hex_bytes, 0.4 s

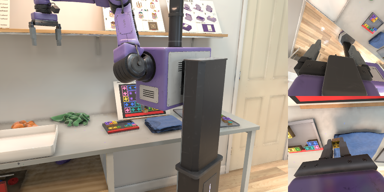R 9 419 1381, 1 100 0, 88 -1 47, 24. L -429 -13 948, 0 100 0, 72 0 69, 94. Base. Camera 526, 0 23 97, 100 0 0

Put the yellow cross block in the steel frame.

82E4CE8FF80180987CCFF800800800800800800000800800800
